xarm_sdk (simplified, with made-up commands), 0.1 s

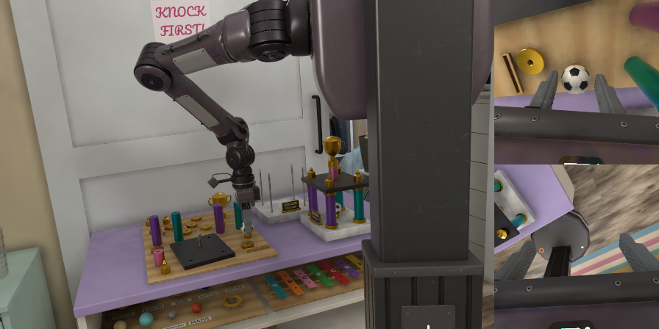R 407 -176 336, 0 0 -100, 0 -100 0, 110. L 337 352 47, 0 0 -100, 97 24 0, 48. Base. Camera -740 181 459, 97 14 -21, 12 -99 -9
right.set_servo_cartesian([407.2, -176.0, 335.7, 179.9, 0.2, 0.0])
right.set_gripper_position(850)
left.set_servo_cartesian([337.4, 351.8, 47.3, -179.9, 0.1, 103.7])
left.set_gripper_position(370)
base.move(0.0, 0.0, 0.0)

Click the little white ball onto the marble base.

right.set_servo_cartesian([406.7, -176.1, 335.8, 180.0, 0.2, 0.0])
left.set_servo_cartesian([336.7, 351.6, 41.1, -179.9, 0.1, 103.7])
